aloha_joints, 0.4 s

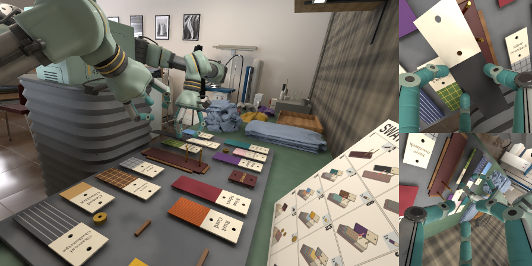R joints 50 48 -35 128 -106 91 131, 387 -99 221, 0 76 -64, 0 64 76, 37, tips 0 -26 147, 23 13 147, -23 13 146. L joints 77 33 -82 124 -130 102 -26, 389 64 102, 0 -21 -98, 10 -97 21, 60, tips 0 40 146, 31 -20 146, -31 -20 146. Torso joints 347. Base. Camera 693 -481 330, -39 86 -34, 90 44 8
[1.352, 0.575, -1.428, 2.170, -2.266, 1.784, -0.454, 0.42, 0.000, 0.040, 0.146, 0.031, -0.020, 0.146, -0.031, -0.020, 0.146, 0.880, 0.844, -0.608, 2.228, -1.843, 1.597, 2.287, 0.26, 0.000, -0.026, 0.147, 0.023, 0.013, 0.147, -0.023, 0.013, 0.146, 0.347, 0.000, 0.000, 0.000]

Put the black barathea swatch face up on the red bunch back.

[1.250, 0.681, -1.297, 2.133, -2.150, 1.601, -0.585, 0.39, 0.000, 0.038, 0.146, 0.030, -0.018, 0.145, -0.031, -0.018, 0.145, 0.881, 0.843, -0.609, 2.229, -1.845, 1.596, 2.290, 0.26, 0.000, -0.026, 0.147, 0.024, 0.014, 0.147, -0.023, 0.013, 0.146, 0.347, 0.000, 0.000, 0.000]
